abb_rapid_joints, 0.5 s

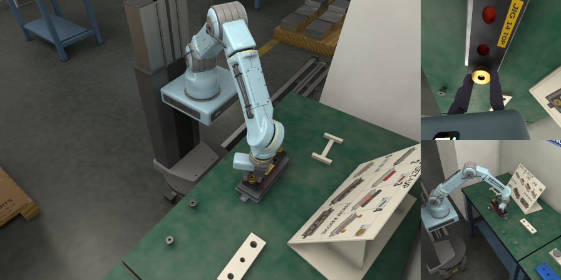R joints 34 44 3 89 -18 56 17, 546 -305 898, 0 0 -100, 88 47 0, 31. Torso joints 499. Base. Camera 787 -808 1630, -45 53 -72, 78 63 -2
MoveAbsJ [33.8,43.5,2.8,88.5,-17.8,56.0,17.1], vmax, fine, tool0;
g_MoveTo 30.8;
Set_torso [499.1];
Set_base [0.0,0.0,0.0];

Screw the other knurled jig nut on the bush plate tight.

MoveAbsJ [23.8,45.6,-15.6,86.1,-2.6,59.7,66.9], vmax, fine, tool0;
g_MoveTo 1.1;
Set_base [0.0,0.1,0.0];
